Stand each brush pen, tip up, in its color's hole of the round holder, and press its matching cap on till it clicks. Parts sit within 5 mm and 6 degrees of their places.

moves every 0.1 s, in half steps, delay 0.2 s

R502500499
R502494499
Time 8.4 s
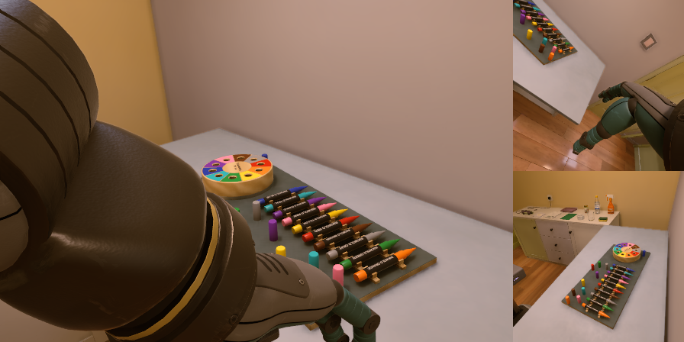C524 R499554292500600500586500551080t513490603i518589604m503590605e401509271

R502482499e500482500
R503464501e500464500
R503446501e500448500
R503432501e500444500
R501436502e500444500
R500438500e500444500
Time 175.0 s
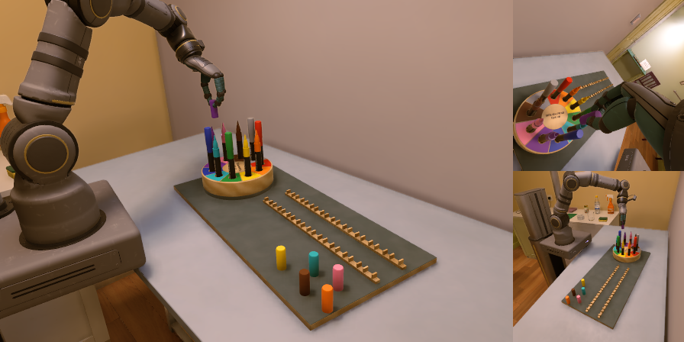C524 R469559493500600500577500436010t513528604i518550605m504551605e426496434

Rt499506498i500498499m500496498
hold
R502502499
hold
hold
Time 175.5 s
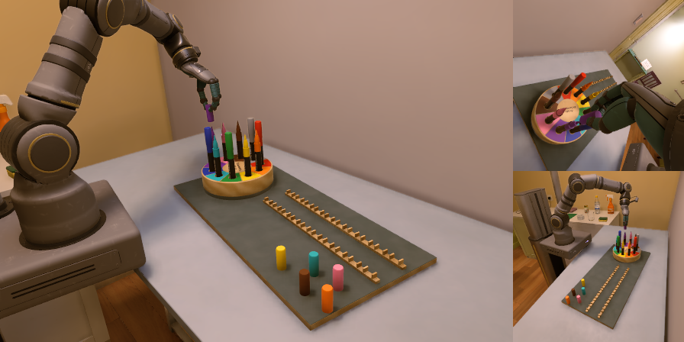C524 R465564502500600500577500436010t513528604i518550605m503551605e428500441

R502504499
R502510499
R502520499
R501528497
R501534497
R502538499
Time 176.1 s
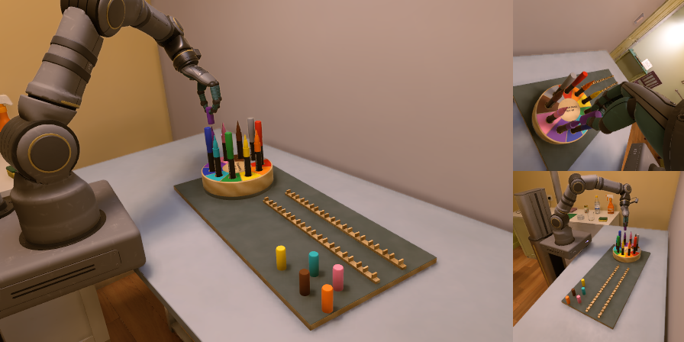C524 R466565502500600500577500436010t513528604i518550605m503551605e428501441

R502538499
R502538499
R502534499
R502528499
R502522499
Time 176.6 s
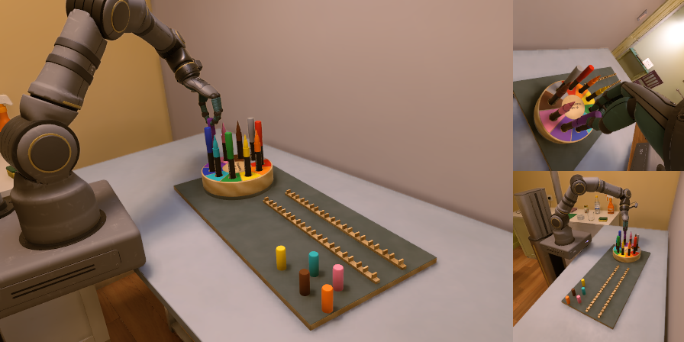C524 R466574502500600500577500436010t513528604i518550605m503551605e430502443

R502516499
hold
Rt500508498i500497499m500495498
Rt500509497i500496499
Rt500510497
hold
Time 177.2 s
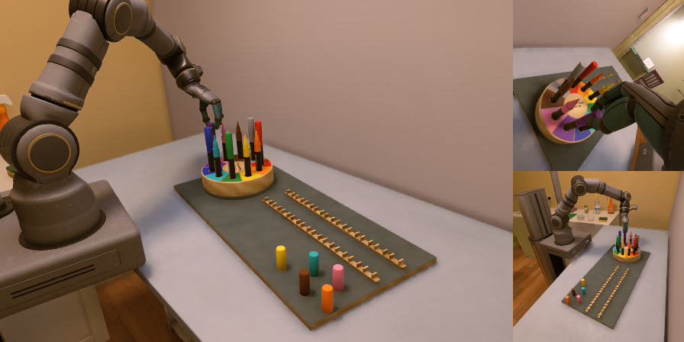C524 R466577502500600500577500436009t513528604i518549604m503551604e430503443

hold
R501504497t500505499i500498500m500497499
R501502497t500499500i499500500m500499500
R502500499i500501500m500501500
R502500499t500499500i500502500m500502500
R502498499t500499500i500503500m500503500
R502494499t500497500i500503500m500503500
R499486498t500491500i500509500m500509500
R501474497
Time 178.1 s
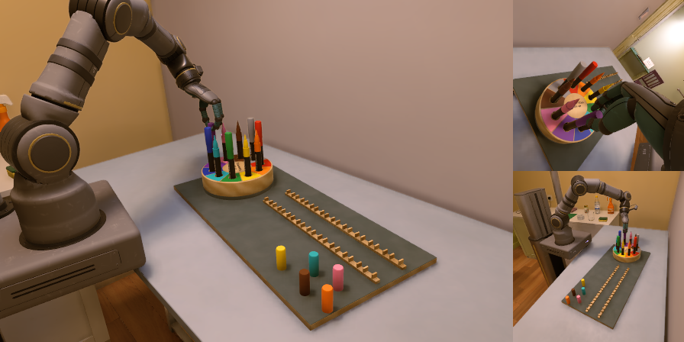C524 R466576501500600500577500436014t513526604i518552605m503553604e430503443

R502450492i500507501m501506501
R505432479500502500500i500504501
R517428450500504500500
R527440419500506500500
R540468391500506500500
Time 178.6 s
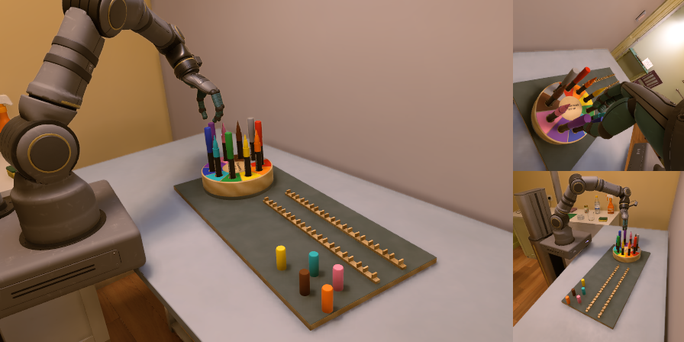C524 R466568500500600500577500436031t513517604i518561605m504562605e429501441

R547494376500508500500
R552518370498508501500
R552530370498508501500
R552540370498508501500
R550544371500508500500
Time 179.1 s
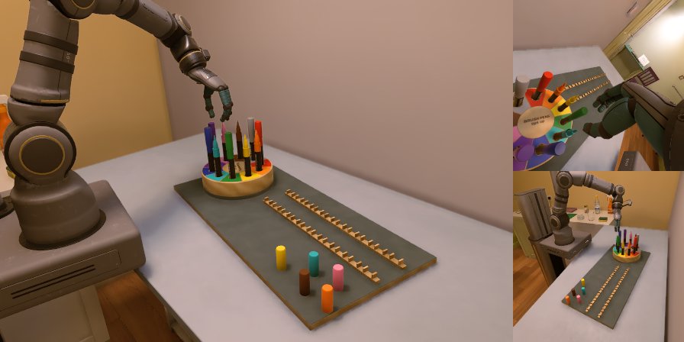C524 R474565478500600500574500432032t513517604i518561606m504562605e422493428

R550550371500508500500
R550552374500508500500
R550554374500508500500
R548554375500508500500
R548556375
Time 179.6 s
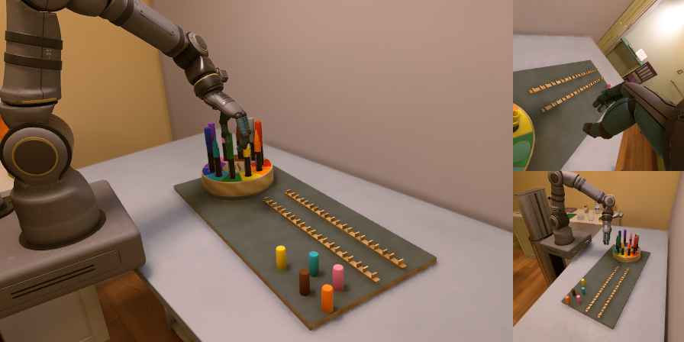C524 R484574453500600500570500428032t513517604i518561606m504562605e417490420

R547558376500506500500
R547560376500506500500
R548560378500508500500
R548560378
R546560379
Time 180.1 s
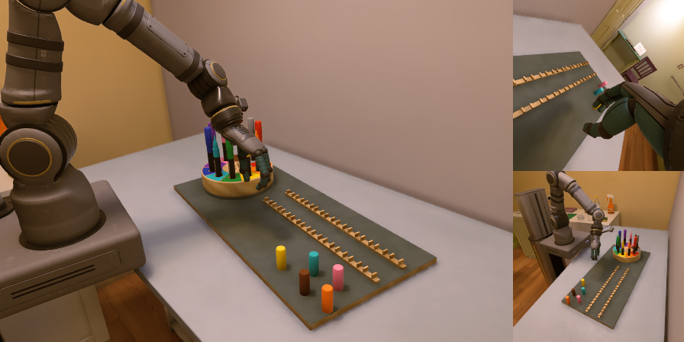C524 R494586428500600501566501425032t513517604i518561606m504562605e420490416

R540556388499502498500
R535552402
R525540427
R518528452
R509516474
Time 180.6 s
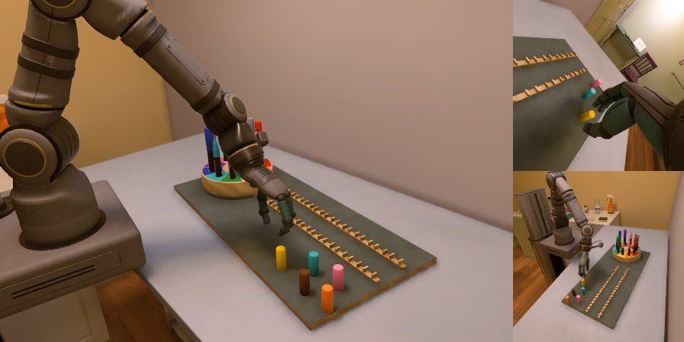C524 R502596407500600500565500424032t513517604i518561606m504562605e429493413

hold
R502502496
hold
hold
R502512499t500502501i500496500m500497500
R502524499t500505501i500494500m500495500
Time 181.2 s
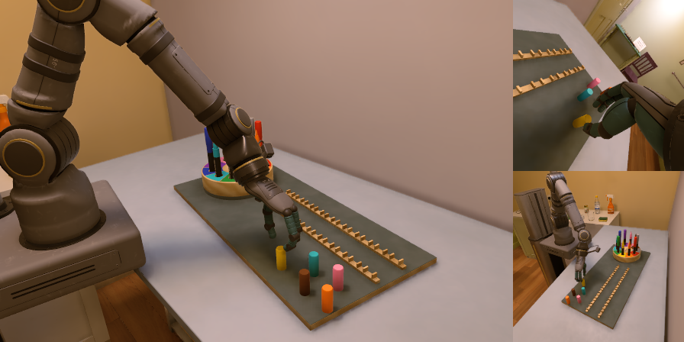C524 R504600401500600500565500424032t513517604i518561606m504562605e433495412

R501534502t500505500m500495500
R501536502t500506500i500494500m500495500
R501528502t500506500i500494500m500495500
Rt500505500i500494500m500495500
Rt500505500i500494500m500495500
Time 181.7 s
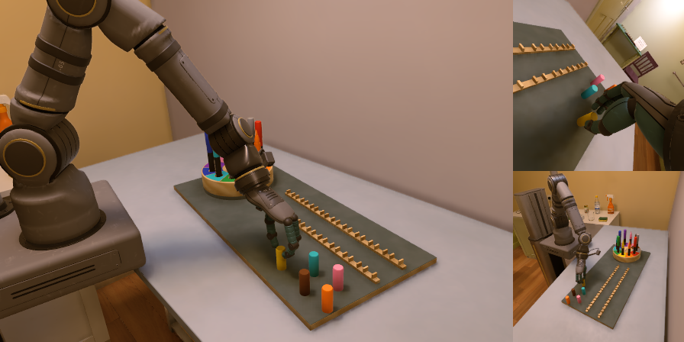C524 R504604401500600500565500424021t513522605i518555606m504556605e436496413

Rt500506500i500494500m500494500
Rt500501499i500498499m500499499
Rt500506498i499496498m500499499
Rt501510496i499495497m500498498
Rt501513496i499493497m500496498
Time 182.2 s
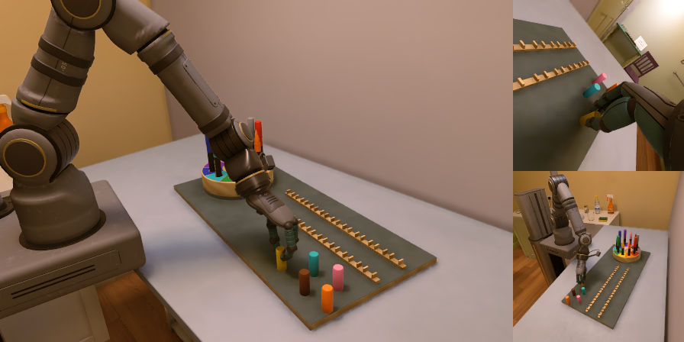C524 R504606401500600500565500424011t513526605i518549606m504551606e438497413

hold
Rt501510497
hold
hold
R500500500
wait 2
R499490503
R500478507
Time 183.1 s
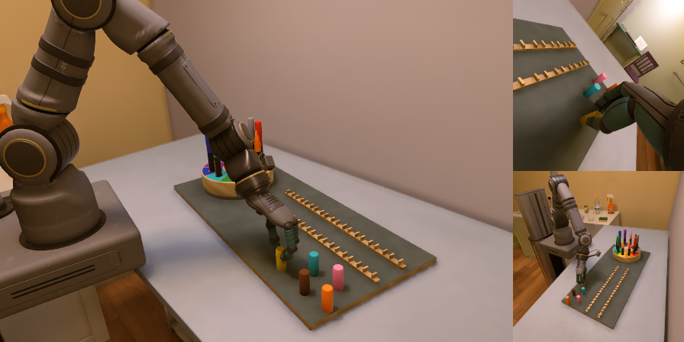C524 R504606401500600500565500424009t513528604i518548605m504551605e438497413

R496454522
R493434543
R486420572
R482414594
R477416612
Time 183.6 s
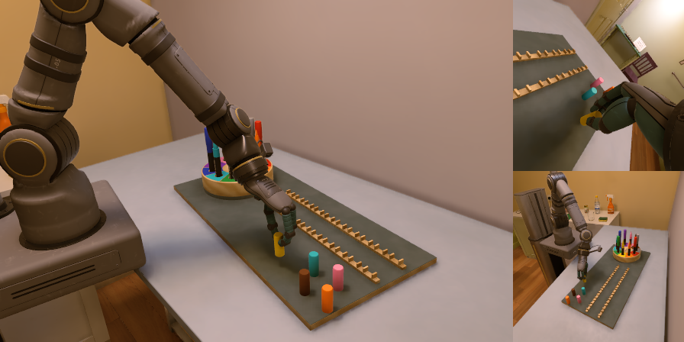C524 R503599405501600500565500424009t513528604i518548605m504551605e433495413

R476422621
R476428628
R475432631
R475434633
R473438634
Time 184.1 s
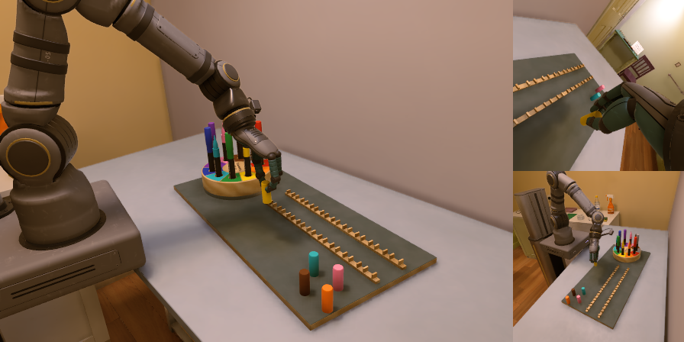C524 R499584425501600500565499424009t513528604i518548605m504551605e423491416

R473442634
R473444634t500510497i500494498
R473446634
R473450634
R475458626
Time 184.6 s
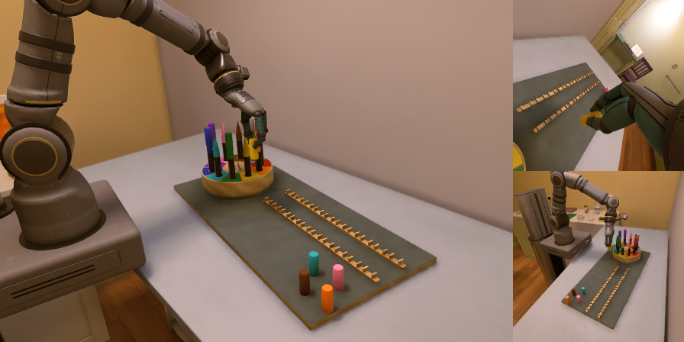C524 R494572452501600500565500424009t513528604i518548605m504551605e423492421

R478468614
R484482586
R491492557
R496500529
hold
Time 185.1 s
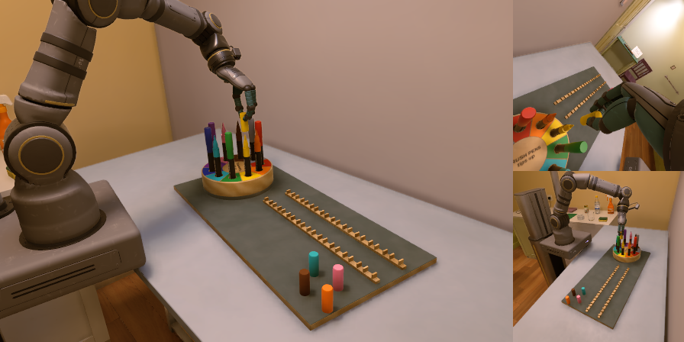C524 R488564478500600500565500424009t513528604i518548605m504551605e430497430

R499500503
hold
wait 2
R503504498
R503510498
R503522498
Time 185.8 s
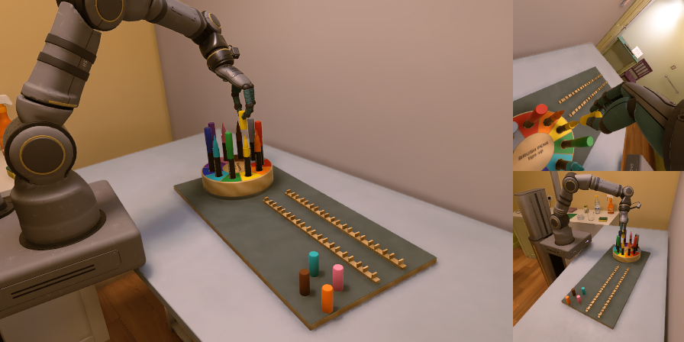C524 R488564481500600500565500424009t513528604i518548605m504551605e431498433

R502530496
R502536499
R502538499
R502538499
R502538499
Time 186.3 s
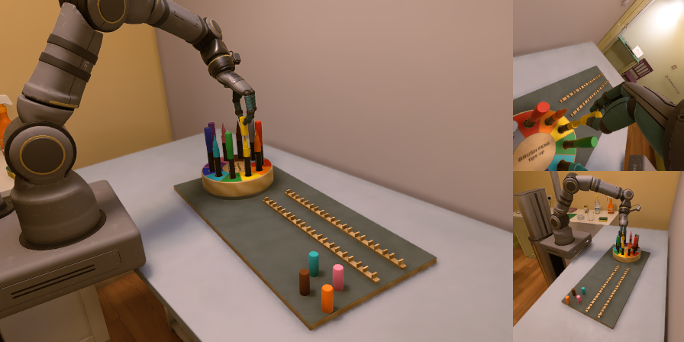C524 R488567480500600500565500424009t513528604i518548605m504551605e432499433

R502534499
R500530500
R500522500
R500516500i499495499m500495498
hold
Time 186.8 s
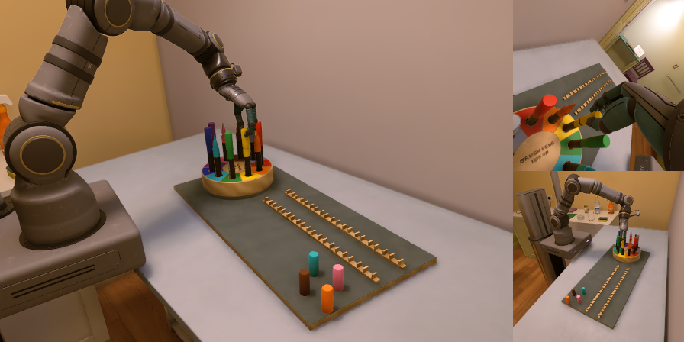C524 R488575480500600500565500424009t513528604i518548605m504551605e434500434

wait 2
R501506497t500505498i500498499m500498499
R501504497t501500500i501500500m501500500
R501502497t500499500i500501500m500501500
R502500499t500499500i500502500m500502500
R502496499t500498500i499503500m500503500
R502494499t500497500i500503500m500503500
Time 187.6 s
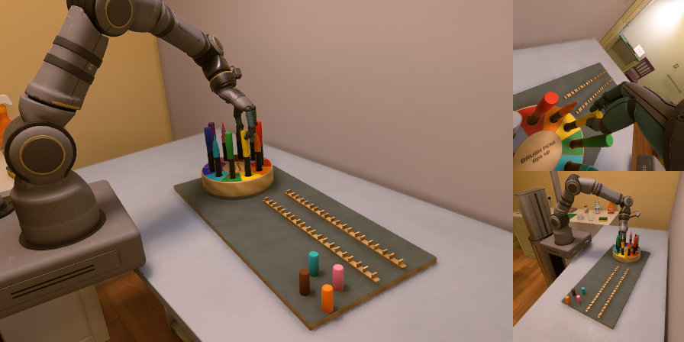C524 R488577480500600500565500424011t513526604i518548605m504552605e434500435

R502486499t500492500i500512500m500509500
R503476501t500492500
R505452497m500506501
R511432488
R520428462500502500500
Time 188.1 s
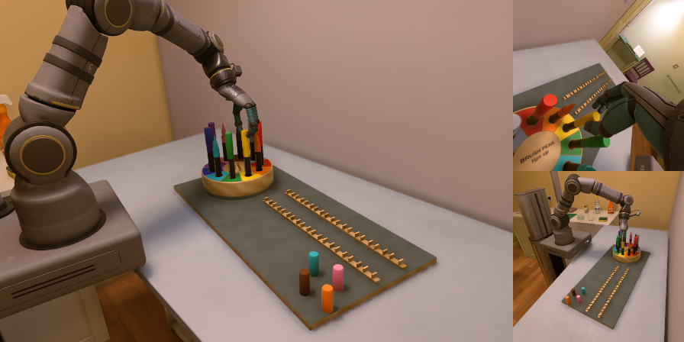C524 R488575480500600500565500424026t512520604i518558605m503559605e434500434

R530440431
R539472404500504500500
R541502385500504500500
R542528377
R541542375500504500500
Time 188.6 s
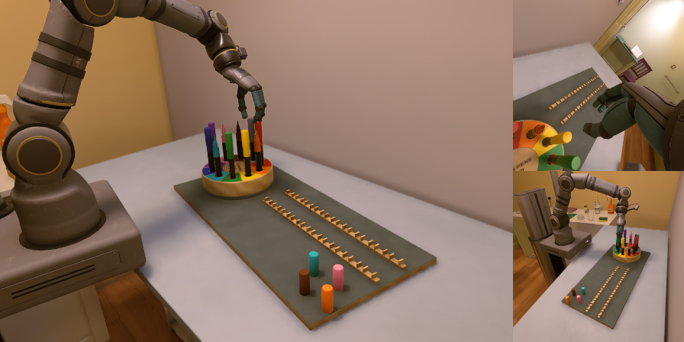C524 R493564470500600500564500423032t512517604i518561605m503562605e430496428

R541552375500504500500
R541556378
R541560378498504501500
R539560379498506501500
R539562379
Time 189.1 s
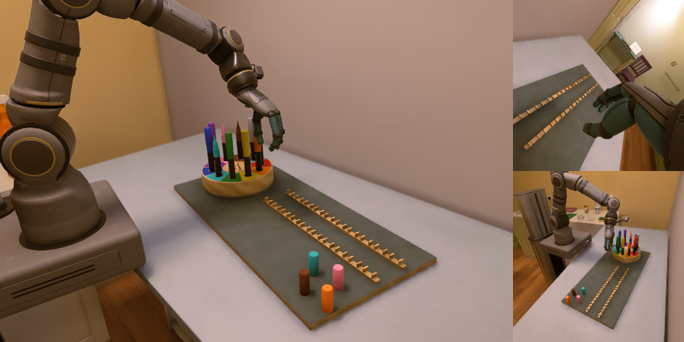C524 R501572445500600500562500421032t512517604i518561605m503562606e427493421

R539562379500506500500
R539562379
R540562381500504500500
R538562382500504500500
R538562385
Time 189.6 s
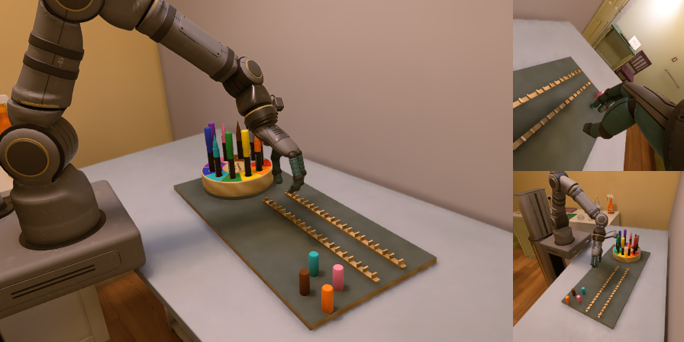C524 R509585421500600500559500419032t512517604i518561605m503562606e431494416

R535560394
R529554408
R522544432
R514530457
R507518478
